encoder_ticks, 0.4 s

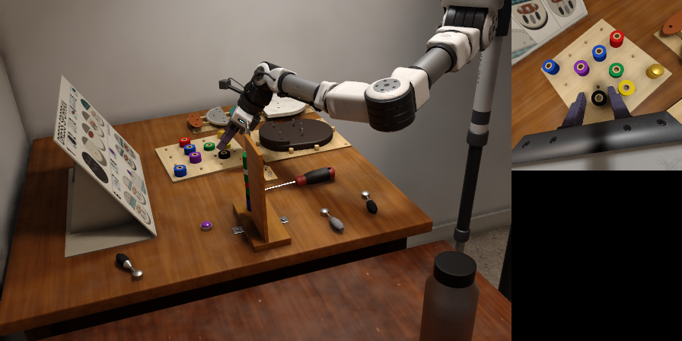R joints -53 78 96 107 132 64 126, 847 -36 54, 60 -10 -79, -15 -99 1, 40. Torso joints 666. Base. Camera 720 1258 659, 3 -88 -48, -100 0 -7
1444,2937,3135,3270,3551,2772,3479,40,666,0,0,2048

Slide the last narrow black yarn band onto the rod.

1447,2915,3165,3253,3589,2749,3468,36,667,0,0,2048
